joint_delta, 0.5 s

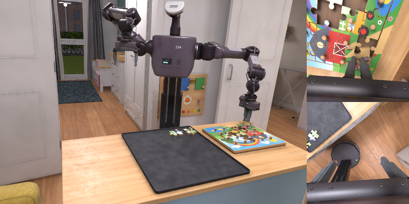R joints -9 136 36 125 -75 48 150, 367 -248 384, 0 0 -100, 0 -100 0, 110. L joints 89 109 -109 115 -72 -8 45, 265 490 84, 0 0 -100, -77 -64 0, 11. Torso joints 762. Base. Camera 1642 121 547, -95 -14 -28, -16 99 5

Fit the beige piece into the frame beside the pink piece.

R501500500500500501500500 L480499477550532470381489 B500500500
